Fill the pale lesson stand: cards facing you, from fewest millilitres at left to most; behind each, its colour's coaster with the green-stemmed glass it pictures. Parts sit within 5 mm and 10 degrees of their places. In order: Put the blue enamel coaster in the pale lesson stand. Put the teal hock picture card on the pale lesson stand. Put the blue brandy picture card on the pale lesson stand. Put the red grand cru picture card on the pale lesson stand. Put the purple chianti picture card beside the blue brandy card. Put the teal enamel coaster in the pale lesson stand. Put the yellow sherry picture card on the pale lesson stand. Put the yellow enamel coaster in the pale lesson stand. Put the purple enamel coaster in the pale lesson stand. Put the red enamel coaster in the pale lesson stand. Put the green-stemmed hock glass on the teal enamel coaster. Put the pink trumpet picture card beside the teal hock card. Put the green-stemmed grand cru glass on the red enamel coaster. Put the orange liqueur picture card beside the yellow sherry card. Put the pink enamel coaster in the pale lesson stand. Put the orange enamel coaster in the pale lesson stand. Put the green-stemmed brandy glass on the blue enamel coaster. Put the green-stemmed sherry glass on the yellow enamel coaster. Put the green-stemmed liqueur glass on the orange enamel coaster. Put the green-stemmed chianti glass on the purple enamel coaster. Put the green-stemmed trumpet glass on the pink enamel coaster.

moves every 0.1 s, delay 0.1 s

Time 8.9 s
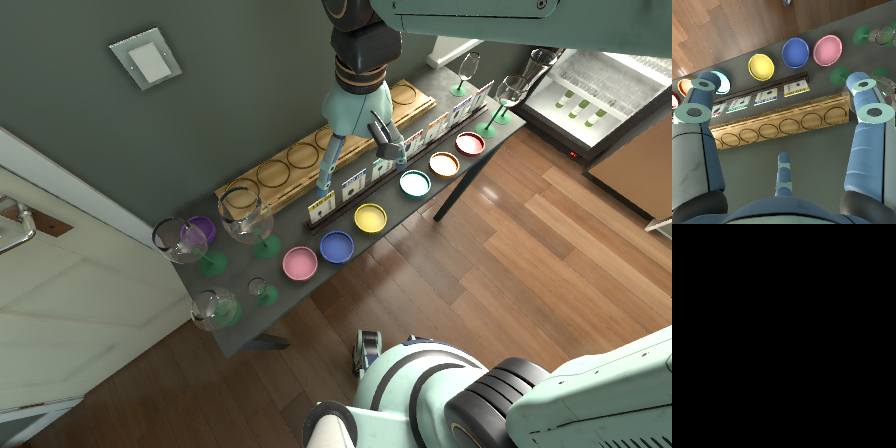C565 R508592325500600500401500516142t500418647i571541647m429541647e546504252 E508565

hold
B501499503
B504498511
B508497522
B511495533
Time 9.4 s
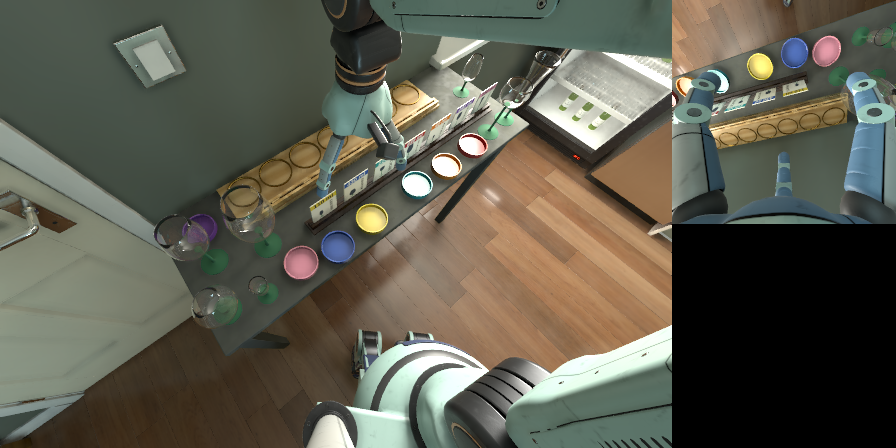C565 R508592325500600500401500516142t500418647i571541647m429541647e546504252 E508565

B515493544
B518491553
B521490561
B523490567
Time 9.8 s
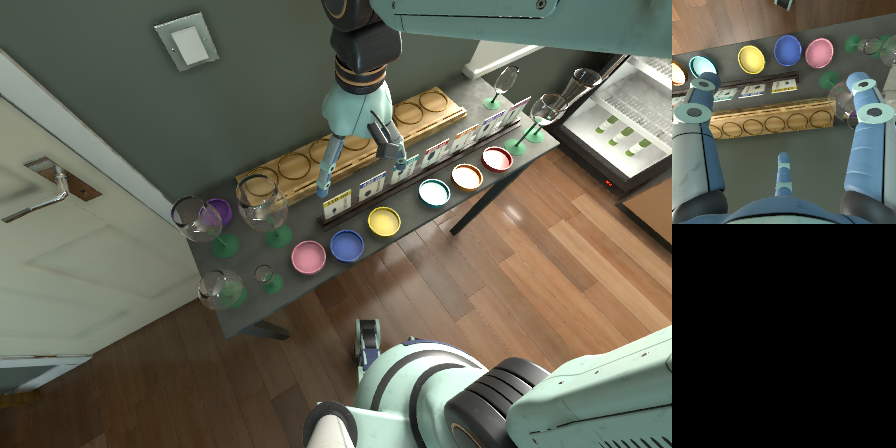C565 R508592325500600500401500516142t500418647i571541647m429541647e546504252 E508565

B525490572
B526489576
B527489578
B527488578
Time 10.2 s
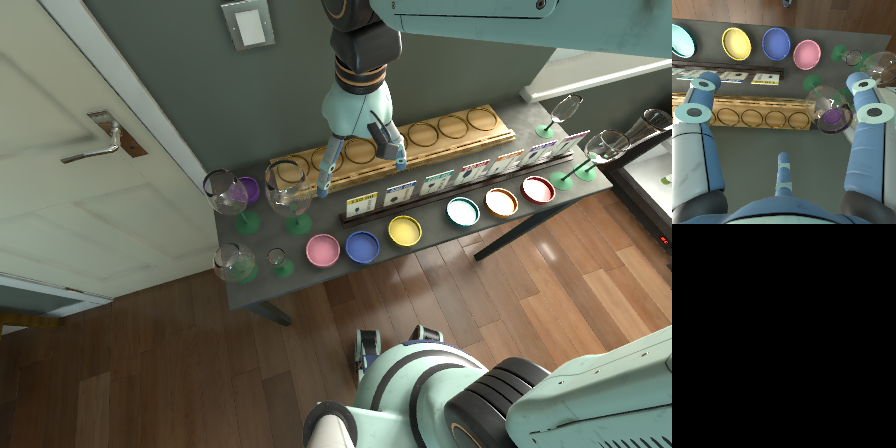C565 R508592325500600500401500516142t500418647i571541647m429541647e546504251 E508565

B526489576
B525489573
B524490569
B522490564
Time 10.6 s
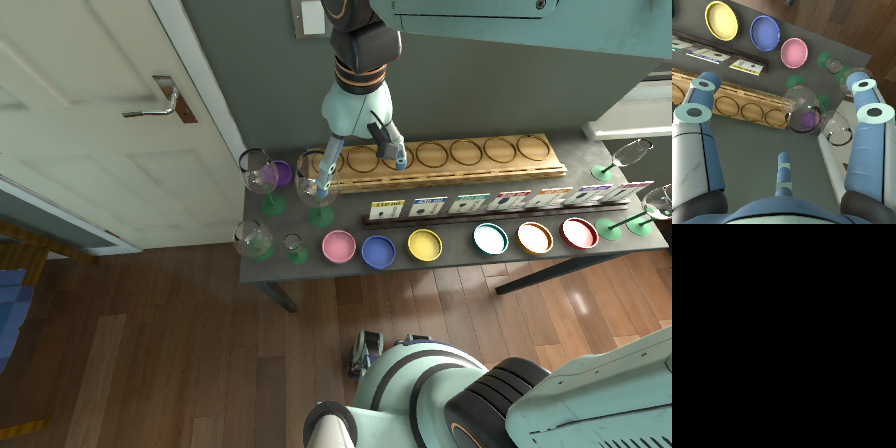C565 R508592325500600500401500516142t500418647i571541647m429541647e546504251 E508565

B519491556
B516493547
B513494538
B509496527
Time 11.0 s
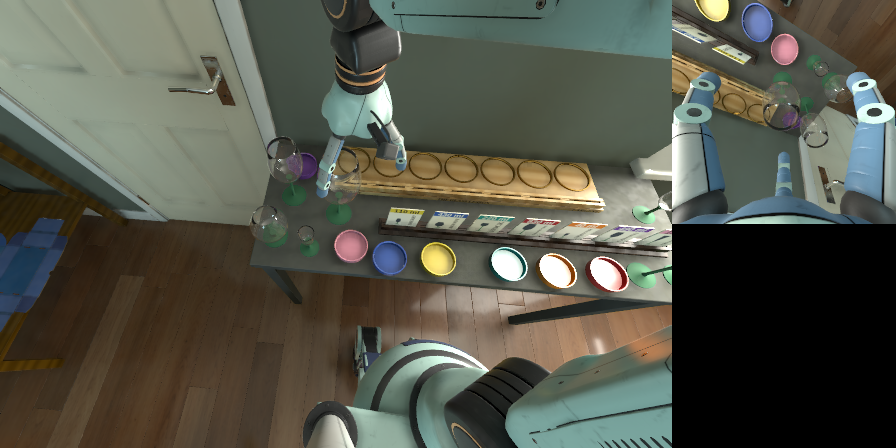C565 R508592325500600500401500516142t500418647i571541647m429541647e546504252 E508565

B505498515
hold
hold
hold
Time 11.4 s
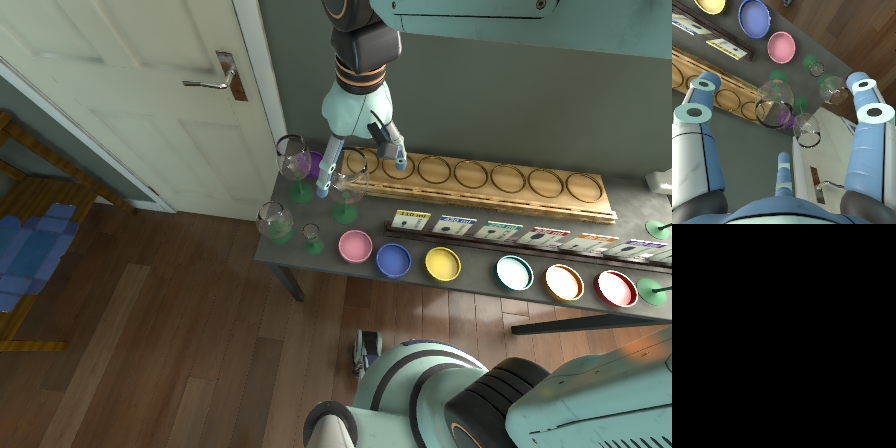C565 R508592325500600500401500516142t500418647i571541647m429541647e546504252 E508565

hold
hold
E488498
E463495
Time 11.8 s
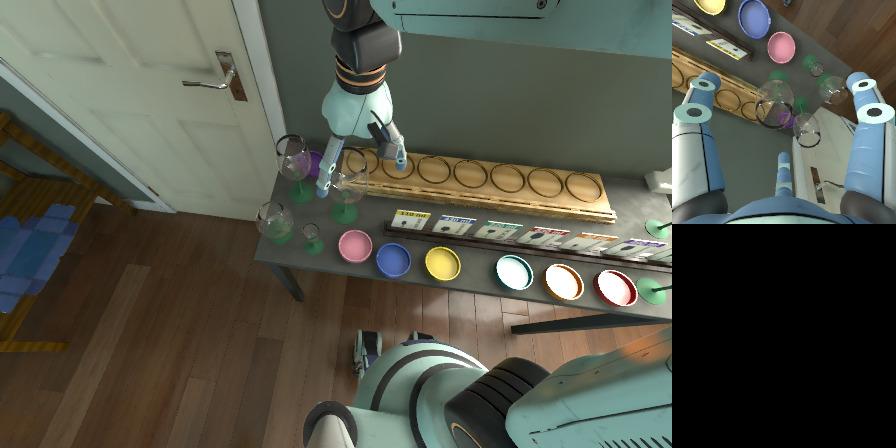C565 R507592325500600500401500515142t500418647i571541647m429541647e546504252 E508565

E436491
E420489
E427490
E452494
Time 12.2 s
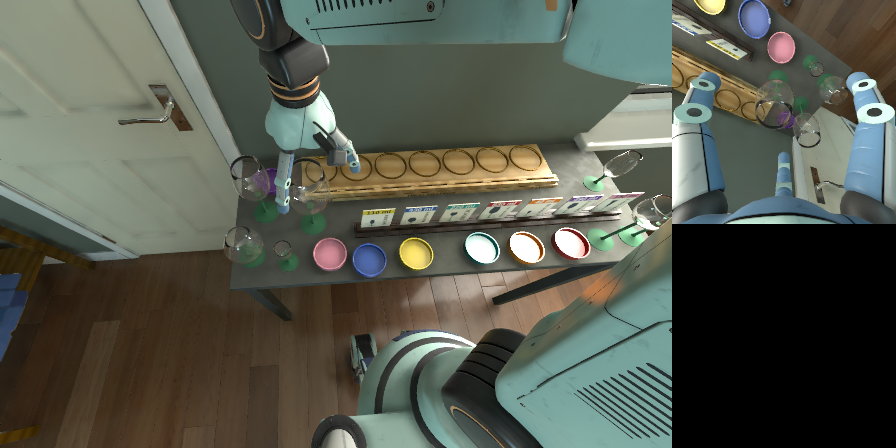C563 R484593324500600500400500490142t500418647i571541647m429541647e540504263 E493563

hold
hold
hold
hold
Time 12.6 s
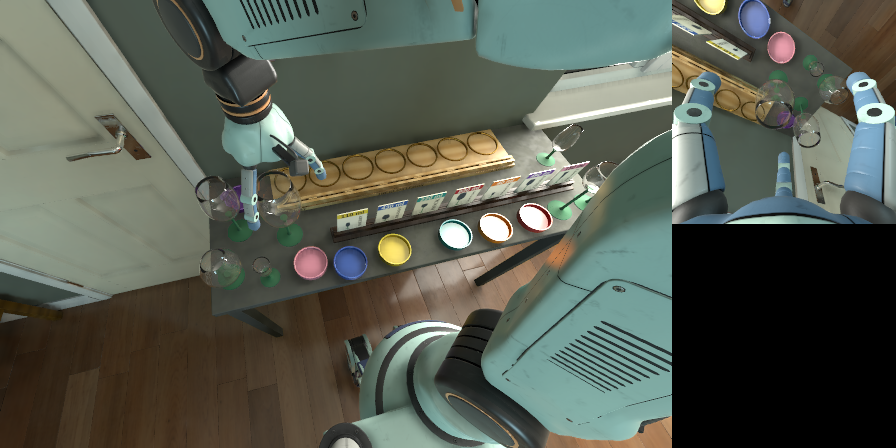C562 R474593321500600500402500478142t500418647i571541647m429541647e537505268 E486562

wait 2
R506503499500502500500t500507500i494497500m506497500
R513506498500505500500t500512500i490494500m510494500
R521510496500509500500t500511500i490494500m510494500
R526515495500513500500t500509499i491495499m509495499
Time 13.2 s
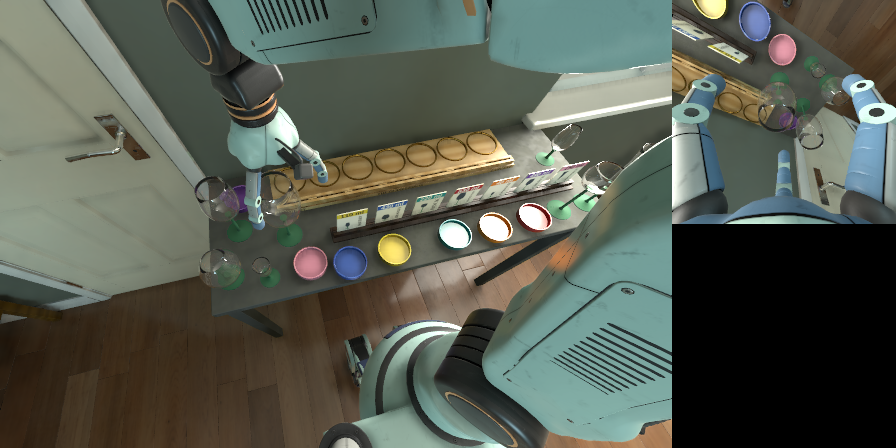C562 R476594321500600500402500481133t500425647i565537647m435537647e538504267 E486562

R528518495500516500500t500506500i491495500m509495500
R526519496500517500500t500505500i497498500m503498500
R522518496500518500500t500505500i497498500m503498500
R519518497500518499500t500504501i488493500m512493500
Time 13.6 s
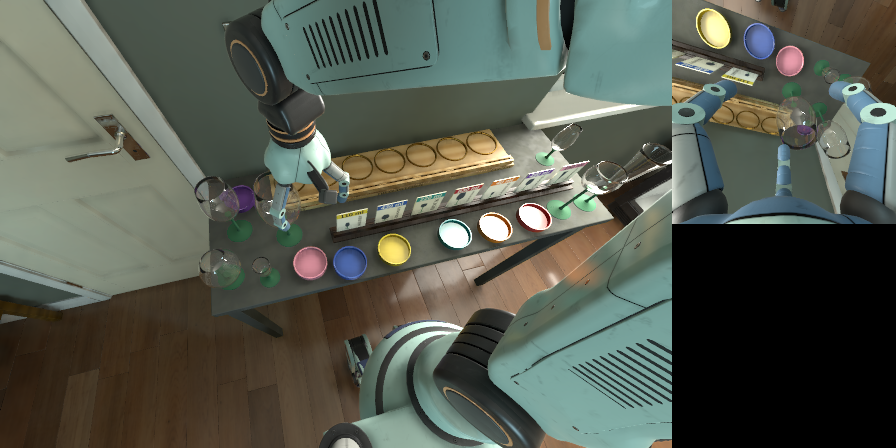C562 R488602319500600500400500504111t500435647i554531647m446531647e544503262 E486562

R515517497500518499500t500499500i498499500m502499500
R514516498500519500500t500501500i497498500m503498500
R512515498500518500500i504503500m496503500
R511515498500518500500
